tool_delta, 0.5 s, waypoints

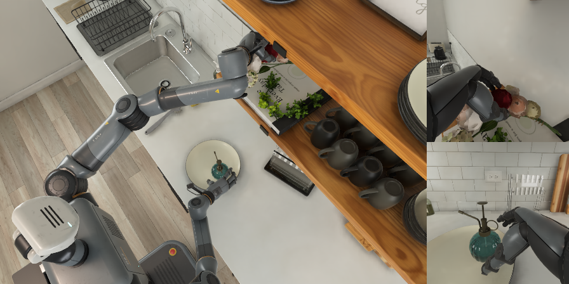R -46 1356 490, 2 72 69, 92 -29 27, 96, tips 17 -13 122, 29 106 123, 6 106 125, -18 107 121. L 133 763 705, 71 66 22, 29 1 -96, 53, tips 16 -10 123, 26 -77 124, 6 -82 124, -15 -74 121. Camera 2348, -5 89 44, 100 6 0

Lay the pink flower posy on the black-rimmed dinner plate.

R462547415504485496500t500500500i500500500m500500500r500500500 L450514391500500500484t502492500i499506500m500505500r500502500
